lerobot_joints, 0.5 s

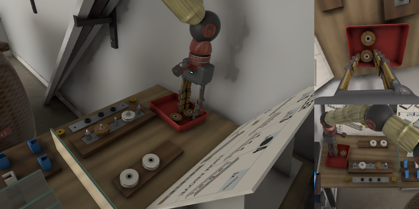R joints -29 49 24 57 0 50 -32, 681 359 27, 0 0 -100, -88 48 0, 48. Torso joints 262. Camera 790 -201 418, -32 76 -56, 91 42 5
{"j1.pos": -28.9, "j2.pos": 49.0, "j3.pos": 24.1, "j4.pos": 57.1, "j5.pos": 0.0, "j6.pos": 49.8, "j7.pos": -32.3, "grip.pos": 36, "t1.pos": 261.7}

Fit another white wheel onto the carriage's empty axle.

{"j1.pos": -28.9, "j2.pos": 47.9, "j3.pos": 23.9, "j4.pos": 57.6, "j5.pos": -0.1, "j6.pos": 50.5, "j7.pos": -32.3, "grip.pos": 39, "t1.pos": 261.7}
